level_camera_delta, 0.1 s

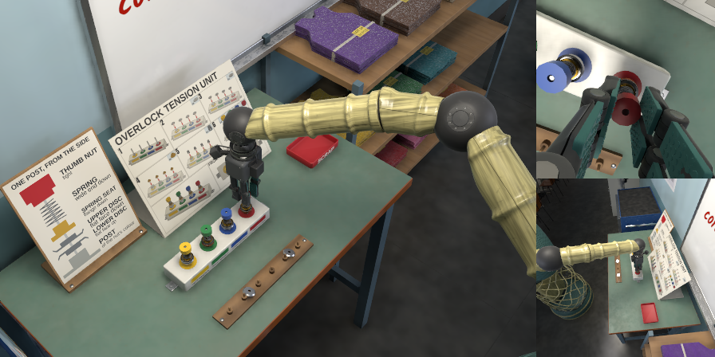R -69 1174 999, -1 100 0, 57 0 82, 23. Camera 1291, -1 75 67, 100 1 0

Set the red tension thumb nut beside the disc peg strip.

R500497500500501500477
